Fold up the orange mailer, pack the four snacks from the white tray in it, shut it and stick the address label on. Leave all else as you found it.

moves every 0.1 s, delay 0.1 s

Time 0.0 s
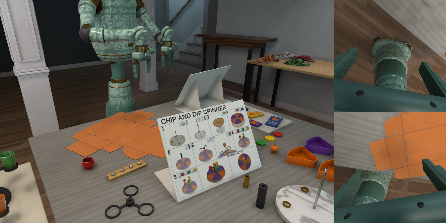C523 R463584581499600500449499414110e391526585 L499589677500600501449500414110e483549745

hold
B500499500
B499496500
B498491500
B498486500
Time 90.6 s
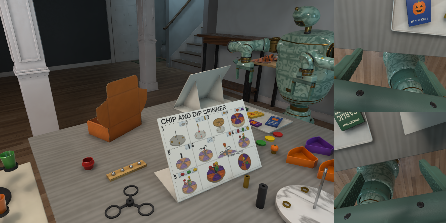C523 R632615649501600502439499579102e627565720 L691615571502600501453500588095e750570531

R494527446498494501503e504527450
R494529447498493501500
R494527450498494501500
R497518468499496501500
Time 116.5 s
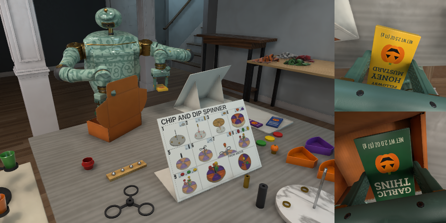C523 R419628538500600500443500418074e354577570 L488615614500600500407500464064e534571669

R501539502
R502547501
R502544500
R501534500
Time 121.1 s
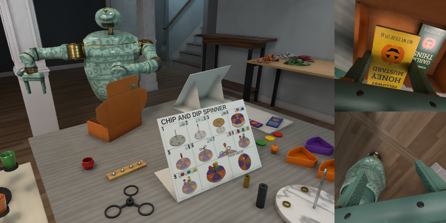C523 R297615593500600500400500506087e269565660 L434628560500600500443500418064e480575615

L501530497
L500544497
L501547498
L501539499
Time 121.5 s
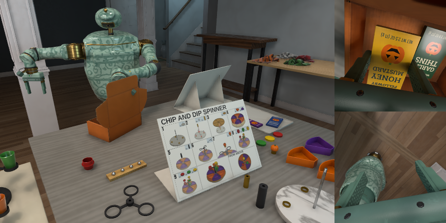C523 R297615593500600500400500506087e269565660 L434641559500600501443501418064e476584617

L501530500
L501521500
L501512500
L500505501
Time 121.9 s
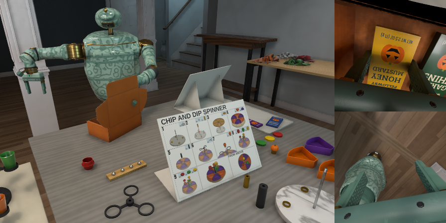C523 R297615593500600500400500506087e269565660 L434653559500600500443501418064e474588618

hold
L500500500500500500513
hold
hold
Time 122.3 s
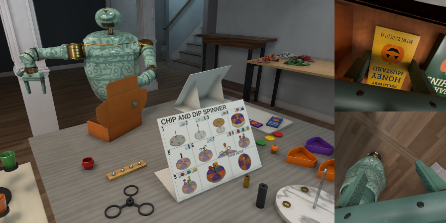C523 R297615593500600500400500506087e269565660 L434654559500600500443500418077e474589618

hold
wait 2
L500472501
L500444502
L501430504
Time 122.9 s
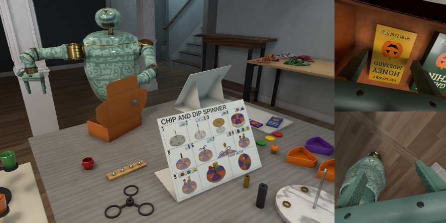C523 R297615593500600500400500506087e269565660 L434643559500600500443500418077e477584617

L503435511500502500500
L510450530501506500500
L517467550501510500500
L522477562501512500500
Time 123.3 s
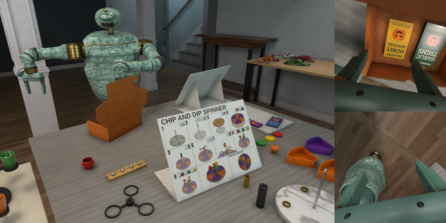C523 R297615593500600500400500506087e269565660 L438621570500600498436499423077e491573619

L522480565502513500500
L523481564502513500500e543488528
L526483562502513499504e541490532
L535486558502514499500e543492539
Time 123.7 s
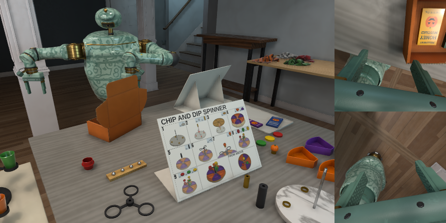C523 R297615593500600500400500506087e269565660 L448613596500600498423499436082e511568631

L545490551502515500506e542496547
L555498538502515500500e541504555
L562504525502514500508e535509560
L566508516502514500500e527511560
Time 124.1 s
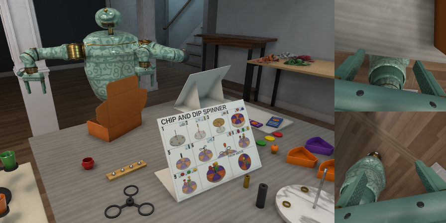C523 R297615593500600500400500506087e269565660 L470612611499600499411499453096e528569653

L564509512501513499500e520509555
L542507507
hold
L502500500501501499500
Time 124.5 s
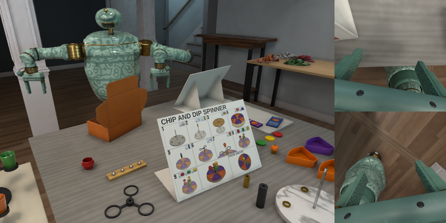C523 R297614593500600500400500506087e269565660 L488614614500600500407499464096e534572669

hold
L501499501500500500500
hold
hold
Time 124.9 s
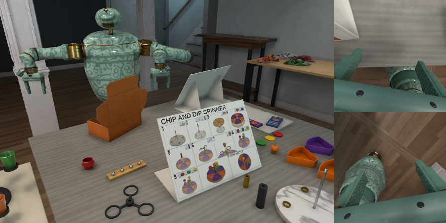C523 R297614593500600500400500506087e269565660 L488614614500600500407500464096e534572669

B500501500
B499503499
B497506499
L500500501 B496509499
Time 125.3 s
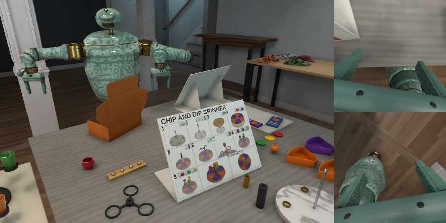C523 R298615594500600500400500506087e270565661 L488614615500600500406500465096e535572669

B495511498
B493514497
B492516497
B492518497
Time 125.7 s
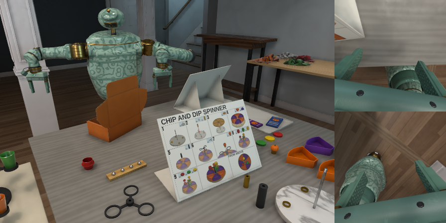C523 R301615600500600500400500506087e274565667 L492614619500600500406500465096e539572673

B490521496
B489524496
B488526495
B487528495
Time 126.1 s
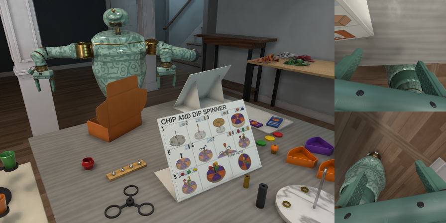C523 R308614608500600500400500508087e282565676 L499614626500600500406500466096e546572679

B486530494
B485532494
B484534494
B484536494
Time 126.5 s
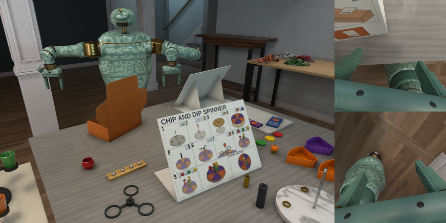C523 R317615620500600500400500509087e292565688 L508614634500600500405500468096e556572687

B483538493
B482540493
B480542493
B480544492
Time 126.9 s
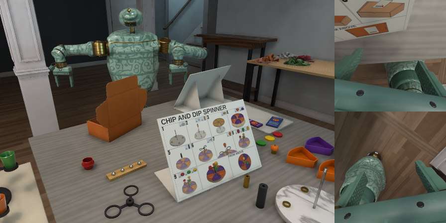C523 R328615635500600500401500511087e305565704 L520614645500600500405500470096e569572697

B480545492
B479546492
B478548491
B477550491
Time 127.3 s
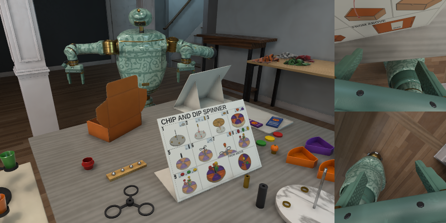C523 R342615652500600500401500514087e321565721 L534614657500600500404500472096e585572707

B477551491
B477551491
B476552490
B475553490
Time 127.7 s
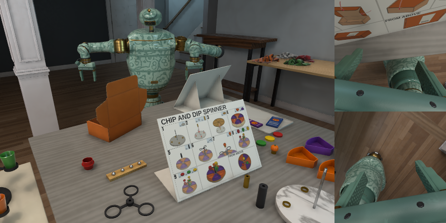C523 R358615670500600500401500517087e338565740 L550614670500600500403500475096e602572719

B476554490
B476554491
B475554491
B475555490
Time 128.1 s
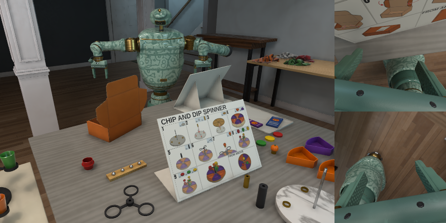C523 R375615689500600500402500519087e357565759 L567614683500600500403500478096e620572731

B475555490
B475555490
B475555490
B475554490
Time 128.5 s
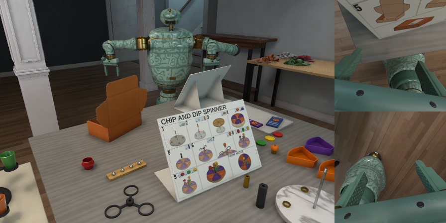C523 R394615708500600500403500522087e378565778 L585614697500600500402500481096e640572742

B475554490
B475554490
B476554491
B476552491
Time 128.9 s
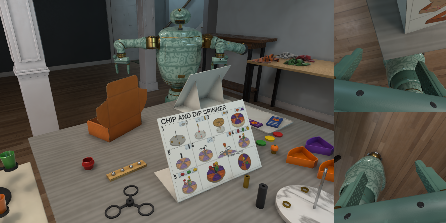C523 R412614726500600500403500525087e398565797 L603614709500600500401500483096e659572753

B476552491
B477551491
B477550491
B478549491
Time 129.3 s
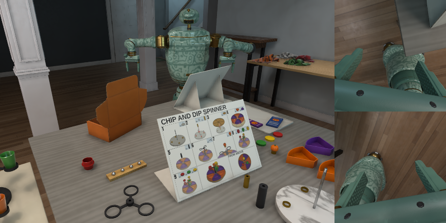C523 R430615742500600500404500528087e418565813 L620614720500600500401500486096e677572763

B479547491
B479546491
B479545492
B480544493
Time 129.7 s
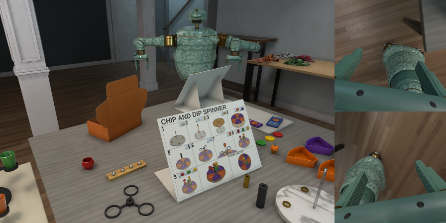C523 R446615756500600500405500530087e436565828 L636614730500600500401500489096e694572771

B481542493
B482539493
B483537493
B483536493
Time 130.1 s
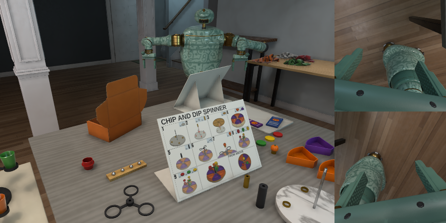C523 R461615768500600500405500532087e452565840 L650614738500600500400500491096e709572778

B484534494
B485532494
B486530495
B488528495
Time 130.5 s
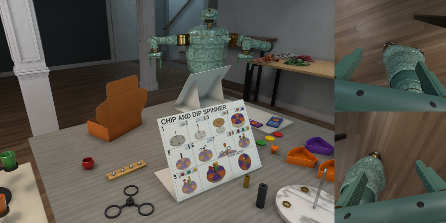C523 R473615778500600500406500534087e466565850 L662614744500600500400500492096e721572783

B489525496
B489523496
B490521496
B492518496
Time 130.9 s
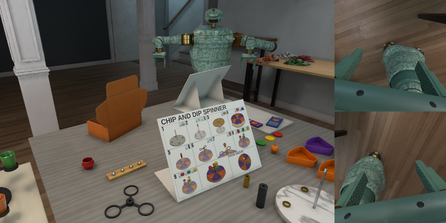C523 R482614785500600500406500535087e475565857 L670614749500600500400500494096e730572787

B493516497
B494513498
B495510498
B496508498
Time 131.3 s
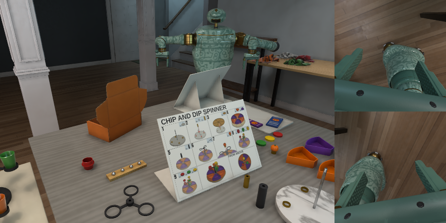C523 R487614789500600500407500536087e481565861 L675614751500600500400500494096e735572789

B497506499
hold
hold
B502501499
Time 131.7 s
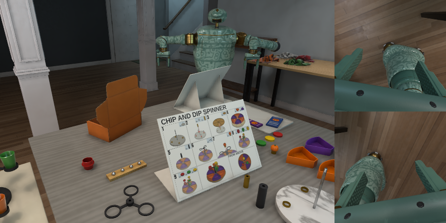C523 R488614790500600500407500536087e482565862 L676614752500600500400500495096e737572790

B504503499
B506504498
B508505497
B510507497
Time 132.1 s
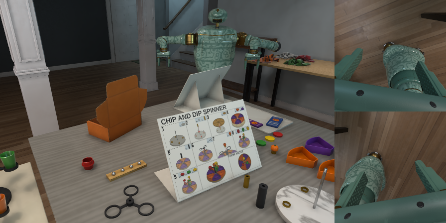C523 R490614788500600500407500536087e484565861 L678614750500600500400500495096e738572787

B511508496
B513509495
B516510495
B518512495
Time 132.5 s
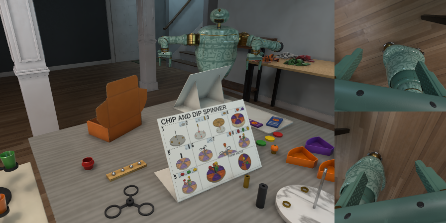C523 R493614785500600500407500537087e488565857 L680614743500600500400500496096e741572780

B519513494
B521514493
B523515492
B524516492
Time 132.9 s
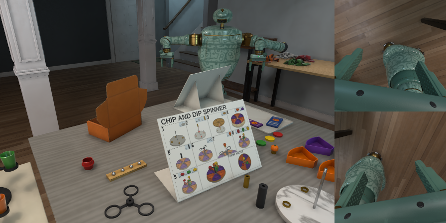C523 R498615779500600500408500539087e495565851 L684614734500600500400500498096e746572769

B525517491
B527518491
B528519491
B529520490
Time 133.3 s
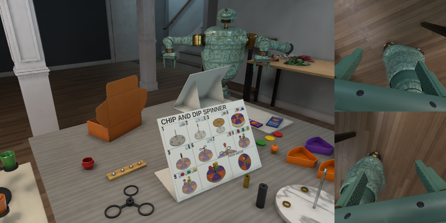C523 R504615771500600500409500542087e503565843 L689614721500600500400500501096e752572754

B531521489
B532521489
B533522489
B534522489
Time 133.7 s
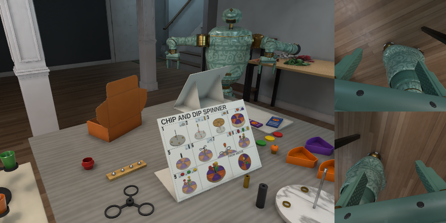C523 R511615761500600500410500545087e513565834 L695614705500600500400500504096e759572737

B534523489
B535524488
B536524488
B536524488
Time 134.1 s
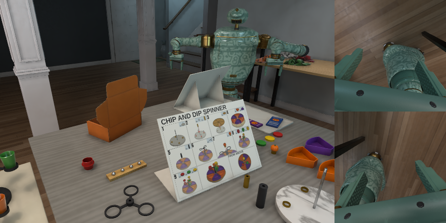C523 R519614750500600500412500548087e523565823 L701614688500600500400500508096e765572718

B536524488
B536524488
B537524488
B537524488
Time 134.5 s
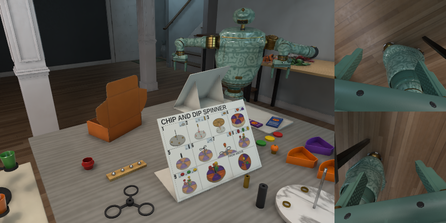C523 R526614739500600500414500551087e533565811 L706614670500600500401500511096e771572697

B537525488
B536525488
B536524488
B535523488
